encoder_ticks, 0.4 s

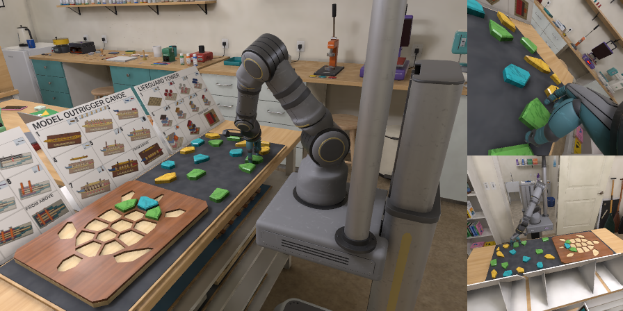R joints -33 31 -58 132 -27 18 94, 357 -216 28, 0 0 -100, 7 -100 0, 40, tips 13 3 105, 13 75 105, 6 37 62. Torso joints 505. Base. Camera -116 824 589, 43 -79 -44, -89 -46 -4
1674,2402,1389,3547,1736,2248,3114,40,13,3,105,13,75,105,6,37,62,505,0,0,2048

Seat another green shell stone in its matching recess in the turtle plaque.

1677,2405,1391,3547,1738,2244,3115,34,13,7,105,13,70,105,6,37,63,505,0,0,2048
